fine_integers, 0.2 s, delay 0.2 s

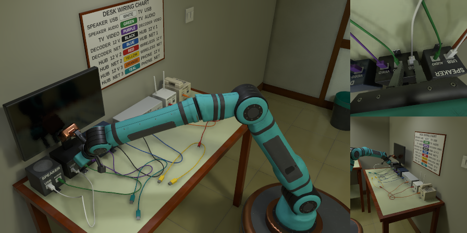R 1026 -51 72, 49 -35 -80, 58 82 0, 27. Base. Camera 723 928 915, -8 -84 -54, -100 9 0
102640,-5149,7227,7628,24012,-2579,2676,0,0,0

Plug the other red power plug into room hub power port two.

92998,-7677,10233,3453,25404,-991,2676,18,-9,-4
